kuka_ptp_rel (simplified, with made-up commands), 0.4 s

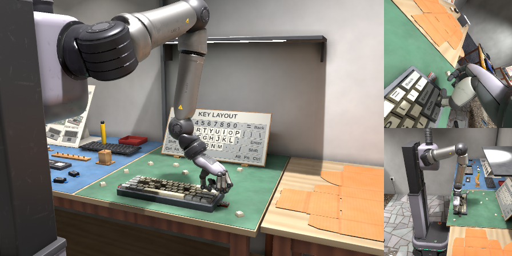R joints 115 14 -2 125 71 43 15, 311 -302 42, 0 -1 -100, -10 -100 1, 13, tips 14 22 91, 14 57 91, 6 37 62, -8 34 55. Torso joints 809. Base. Camera -497 -587 421, 89 39 -22, 40 -92 -1

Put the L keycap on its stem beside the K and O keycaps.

PTP_REL {A1 -0.68, A2 10.52, A3 -15.43, A4 2.86, A5 -51.92, A6 8.94, A7 0.54}
GRIP(13.1)
SET_torso({t1 -0.9})
